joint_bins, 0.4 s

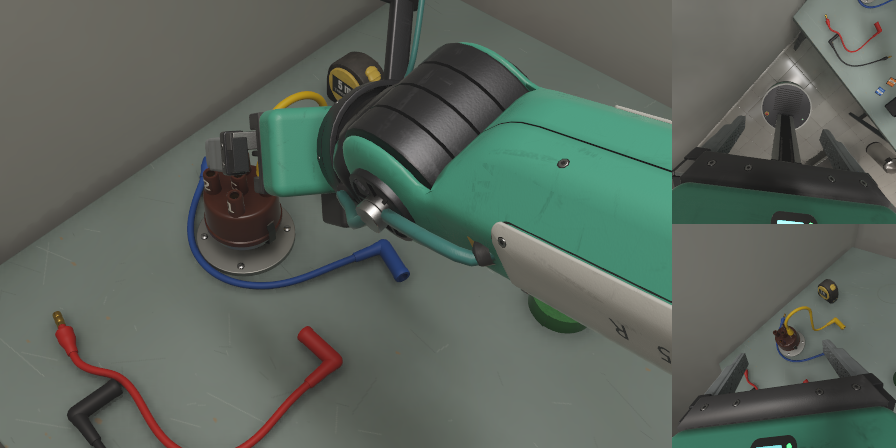R joints 77 55 -103 96 -117 21 -144, 696 -261 1069, 60 43 -67, 41 -89 -20, 110. L joints 163 12 -137 136 -30 44 -117, 336 85 1323, 0 0 -100, 0 -100 0, 110. Torso joints 856. Camera 324 -331 1458, 62 8 -78, 13 -99 1

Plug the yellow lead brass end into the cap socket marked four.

130 120 91 107 87 45 129 255 128 127 128 128 128 127 128 255 129
